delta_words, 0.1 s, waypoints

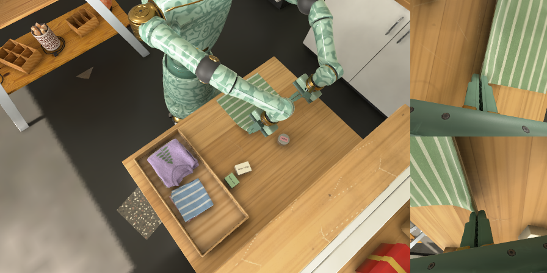R 187 955 378, -37 93 -2, 60 22 -77, 2. L 378 957 524, -39 92 -4, -60 -22 77, 2. Base. Camera 1011, -1 94 34, 100 1 0

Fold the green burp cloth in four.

R right 9 near 11 tipnear 4 tipright 3 close 2 L right 9 near 11 tipnear 4 tipright 3 close 2 B500500500
